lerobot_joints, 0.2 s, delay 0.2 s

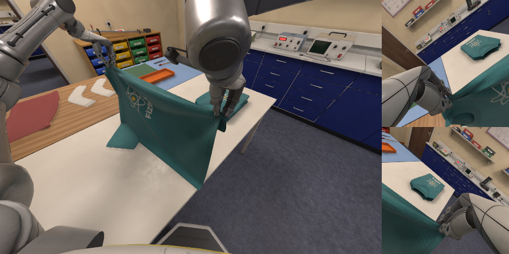R joints 122 46 -82 119 -85 101 -54, 438 -44 1140, 0 0 -100, 85 -52 0, 0, tips 17 41 135, 26 54 136, 4 54 135, -11 51 132. L joints 76 69 -45 68 96 -78 -17, 754 467 1140, 0 0 -100, -85 53 0, 1, tips 16 -38 134, 26 -54 136, 7 -55 137, -11 -52 132. Torso joints 679. Base. Head 6 46. Camera 136 11 1379, 69 7 -72, 10 -100 0
{"right_j1.pos": 121.7, "right_j2.pos": 45.7, "right_j3.pos": -81.9, "right_j4.pos": 118.6, "right_j5.pos": -85.5, "right_j6.pos": 100.7, "right_j7.pos": -54.0, "right_grip.pos": 0, "right_thumb_x.pos": 17.0, "right_thumb_y.pos": 41.4, "right_thumb_z.pos": 134.6, "right_index_x.pos": 26.0, "right_index_y.pos": 53.7, "right_index_z.pos": 135.6, "right_middle_x.pos": 3.8, "right_middle_y.pos": 53.7, "right_middle_z.pos": 135.3, "right_ring_x.pos": -11.1, "right_ring_y.pos": 50.8, "right_ring_z.pos": 131.7, "left_j1.pos": 75.9, "left_j2.pos": 69.2, "left_j3.pos": -45.2, "left_j4.pos": 67.5, "left_j5.pos": 96.5, "left_j6.pos": -77.7, "left_j7.pos": -16.5, "left_grip.pos": 1, "left_thumb_x.pos": 16.4, "left_thumb_y.pos": -37.5, "left_thumb_z.pos": 134.5, "left_index_x.pos": 25.7, "left_index_y.pos": -54.0, "left_index_z.pos": 135.6, "left_middle_x.pos": 6.8, "left_middle_y.pos": -55.1, "left_middle_z.pos": 136.5, "left_ring_x.pos": -11.0, "left_ring_y.pos": -52.0, "left_ring_z.pos": 131.8, "t1.pos": 679.0, "forward.pos": 0.0, "left.pos": 0.0, "turn_left.pos": 0.0, "pan.pos": 5.6, "tilt.pos": 45.8}

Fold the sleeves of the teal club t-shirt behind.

{"right_j1.pos": 121.6, "right_j2.pos": 55.2, "right_j3.pos": -81.0, "right_j4.pos": 115.0, "right_j5.pos": -87.7, "right_j6.pos": 99.2, "right_j7.pos": -71.1, "right_grip.pos": 0, "right_thumb_x.pos": 24.0, "right_thumb_y.pos": 86.3, "right_thumb_z.pos": 108.6, "right_index_x.pos": 17.3, "right_index_y.pos": 27.7, "right_index_z.pos": 121.3, "right_middle_x.pos": 5.6, "right_middle_y.pos": 40.5, "right_middle_z.pos": 127.9, "right_ring_x.pos": -11.1, "right_ring_y.pos": 50.9, "right_ring_z.pos": 131.7, "left_j1.pos": 81.3, "left_j2.pos": 69.0, "left_j3.pos": -47.7, "left_j4.pos": 67.9, "left_j5.pos": 94.3, "left_j6.pos": -79.6, "left_j7.pos": -9.3, "left_grip.pos": 0, "left_thumb_x.pos": 23.4, "left_thumb_y.pos": -84.5, "left_thumb_z.pos": 108.5, "left_index_x.pos": 17.6, "left_index_y.pos": -28.3, "left_index_z.pos": 121.5, "left_middle_x.pos": 4.7, "left_middle_y.pos": -38.1, "left_middle_z.pos": 126.8, "left_ring_x.pos": -11.0, "left_ring_y.pos": -51.8, "left_ring_z.pos": 131.7, "t1.pos": 678.8, "forward.pos": 0.0, "left.pos": 0.0, "turn_left.pos": 0.0, "pan.pos": 5.6, "tilt.pos": 45.8}
